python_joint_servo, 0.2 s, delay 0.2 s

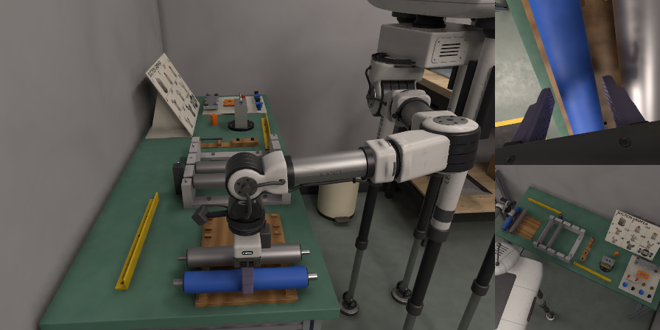R joints -75 94 95 87 86 85 0, 728 300 46, 0 0 -100, -21 -98 0, 57. Torso joints 595. Base. Camera 846 779 553, -22 -86 -47, -97 25 -1
arm.servo_j([-1.302, 1.641, 1.663, 1.513, 1.500, 1.481, 0.005])
arm.gripper.move(0.057)
torso.move(0.595)
base.move(0.000, 0.000, 0.000)

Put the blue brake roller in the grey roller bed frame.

arm.servo_j([-1.301, 1.622, 1.682, 1.512, 1.518, 1.459, 0.003])
